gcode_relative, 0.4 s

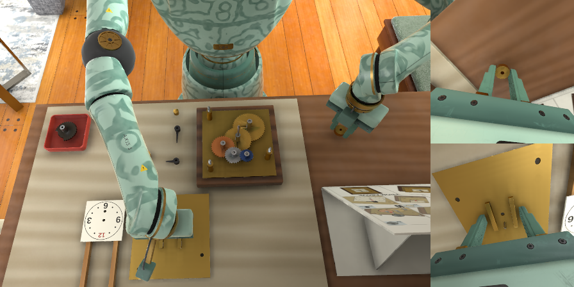R 699 -130 26, -1 -1 -100, 0 -100 1, 62. L 461 280 39, 1 0 -100, 68 73 1, 26. Base. Camera 818 -17 706, -44 -2 -90, 2 100 -3

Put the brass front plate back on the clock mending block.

T1 G91 G1 X0.0 Y-0.5 Z0.0 A0.1 B-0.2 C0.0 S7.4
T2 G91 G1 X0.0 Y0.0 Z0.0 A0.0 B0.0 C0.0 S0.0
